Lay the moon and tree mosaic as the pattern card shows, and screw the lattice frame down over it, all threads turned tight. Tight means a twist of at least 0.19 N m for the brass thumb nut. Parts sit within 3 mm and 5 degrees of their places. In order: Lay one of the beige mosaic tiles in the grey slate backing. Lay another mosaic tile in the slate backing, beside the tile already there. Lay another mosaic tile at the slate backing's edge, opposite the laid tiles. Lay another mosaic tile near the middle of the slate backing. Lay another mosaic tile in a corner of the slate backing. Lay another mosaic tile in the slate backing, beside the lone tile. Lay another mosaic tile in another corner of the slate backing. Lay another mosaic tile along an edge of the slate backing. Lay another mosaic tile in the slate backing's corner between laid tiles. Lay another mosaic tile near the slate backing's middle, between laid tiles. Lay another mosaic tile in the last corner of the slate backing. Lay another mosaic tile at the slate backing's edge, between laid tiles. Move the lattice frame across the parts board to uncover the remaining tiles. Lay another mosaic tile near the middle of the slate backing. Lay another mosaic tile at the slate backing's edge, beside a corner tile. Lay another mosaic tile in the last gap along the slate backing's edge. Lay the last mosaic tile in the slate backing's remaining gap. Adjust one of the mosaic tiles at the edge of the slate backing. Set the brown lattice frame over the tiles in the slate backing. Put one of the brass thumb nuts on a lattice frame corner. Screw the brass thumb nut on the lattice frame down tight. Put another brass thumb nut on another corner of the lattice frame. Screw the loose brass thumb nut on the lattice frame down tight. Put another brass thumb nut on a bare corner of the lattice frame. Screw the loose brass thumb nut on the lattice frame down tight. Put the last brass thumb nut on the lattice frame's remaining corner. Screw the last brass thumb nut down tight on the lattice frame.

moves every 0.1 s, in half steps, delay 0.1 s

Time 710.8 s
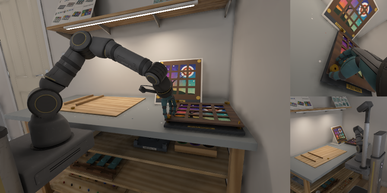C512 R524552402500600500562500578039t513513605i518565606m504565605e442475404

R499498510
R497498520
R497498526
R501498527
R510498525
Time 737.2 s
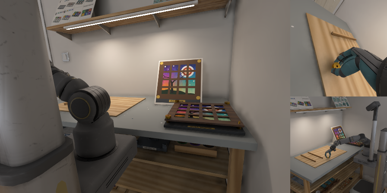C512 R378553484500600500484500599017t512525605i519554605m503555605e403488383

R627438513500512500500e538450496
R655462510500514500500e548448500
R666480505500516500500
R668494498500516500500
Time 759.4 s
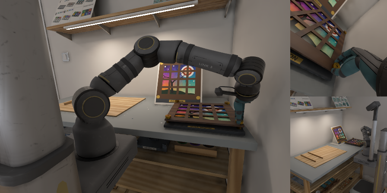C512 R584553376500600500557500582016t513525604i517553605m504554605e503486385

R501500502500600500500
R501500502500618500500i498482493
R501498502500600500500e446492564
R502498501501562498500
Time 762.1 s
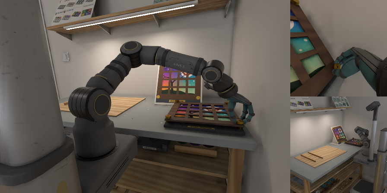C512 R585553377500600500599500488016t510524604i518550604m503555605e488488407

Rt506523490i499488495m501486494
R494498490t494511495i499487495m501488496
Rt493506498i499488495
Rt493504499i500489496
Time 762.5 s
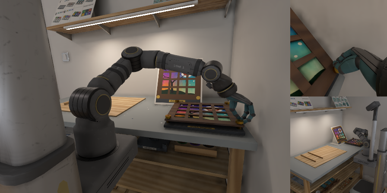C512 R586553378501600501598499478000t521542599i516546604m503553605e488491409

Rt496503499i500489496m501490497
Rt494496501i500496498m500495498
R490500491498502501500t492483505i500508501m500504500
R489500489498510501500t491474505i501517501m500511499
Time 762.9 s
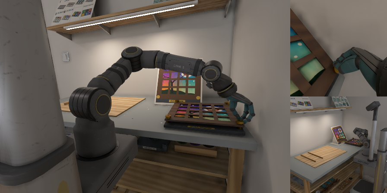C512 R586553378501600501598499478000t522542599i517547604m503554606e488491409

R490500489499522502500t490471506i501517501
R494504492499530502500t489467505i500512500m500508499
R499508496499530502500t487472502i500505500m500503500
R502502501499520502500t496492500i500501500
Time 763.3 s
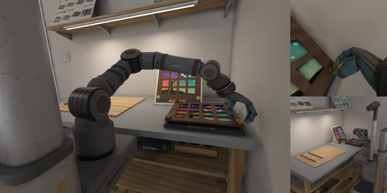C512 R585552376501600500594499465038t514513604i518565605m504564605e487495413

Rt500503500
Rt502507500
Rt502505500
R500500500500500500500t501503500
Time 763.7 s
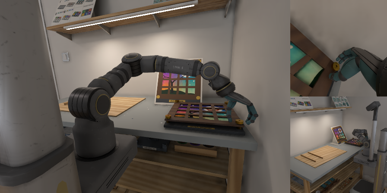C512 R585552376500600500591500459040t512512604i518565605m504565605e488496413

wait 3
Rt500502500i500498500m500498500
Rt500508500i500492500m500492500
Rt500511500i500488500m500488500
Rt500506500i500494500m500495500
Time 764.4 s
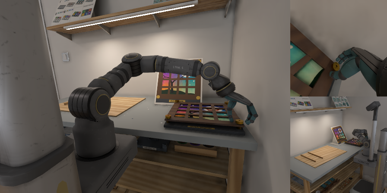C512 R585553376500600500591500459029t513518604i518560605m504560605e488496413

Rt500507499i500496499m500498499
Rt501516495i499490497m500496498
Rt503526490i499484494m500492497
Rt503526489i499483493
R502500501500506500500t503526489i499482493m500491497
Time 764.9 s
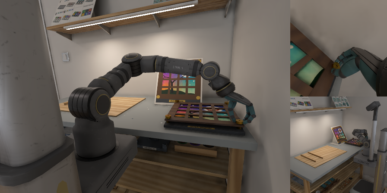C512 R585553376500600500591500460017t513525604i517554605m503555604e488496413

R502500501500534500500
R502500501500560500500i500483494
R502500501500556500500
hold
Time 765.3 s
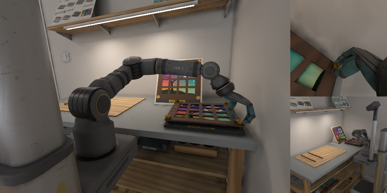C512 R585553377500600500581500441017t510525604i518553604m503555605e489504416

R500500500500510500500t507524491i499487495
Rt508522492i498489496m501491497
Rt508521492m501492497
R500500500500504500500t508520493i498490496
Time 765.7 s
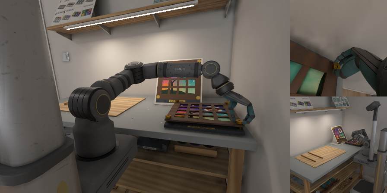C512 R585553377500600500575500434017t509525604i518553605m503555605e489505417

R501500498500516500500
R499500498500526500500t509519494i499490497
R499500498500524500500
Rt510520493
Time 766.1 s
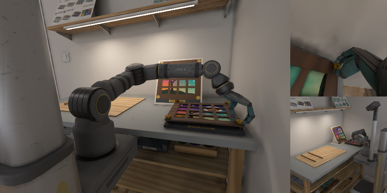C512 R586553377500600500568500427017t509525604i518553605m503556605e490508417

hold
hold
R499500498500516500500e508520500
R499500498500528500500
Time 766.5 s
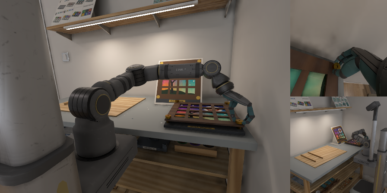C512 R586553377501600500565500424017t509525604i518553605m503556605e491509417

R499500498500528500500t511520493i498489496
hold
hold
Rt513521493
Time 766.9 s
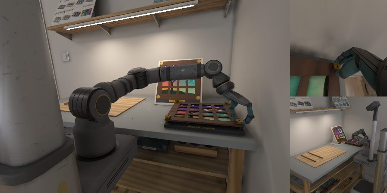C512 R585553376501600500556500417017t510524604i518554605m503555605e492512416

hold
Rt509516495i500490497m500495498
Rt503506498i500497499m500498499
Rt499500500i500501500m500501500
Rt500499500i499501500m500502500
Rt500498500i499502500m500502500
Rt501498500i500502500m500503500
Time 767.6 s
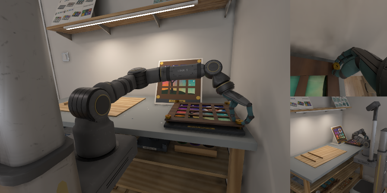C512 R585553376501600500556500417023t510521604i517557605m503557605e492512416

Rt501494500i500506500m500506500
Rt502489500i500511500m500511500
Rt502487500i500514500m500513500
Ri500510500
hold
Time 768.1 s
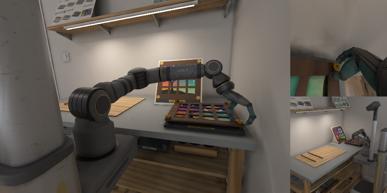C512 R585553376501600500556500417046t512510604i517569605m503569605e492512416

Rt501498500
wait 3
R500498500
hold
R500496500
R500490500
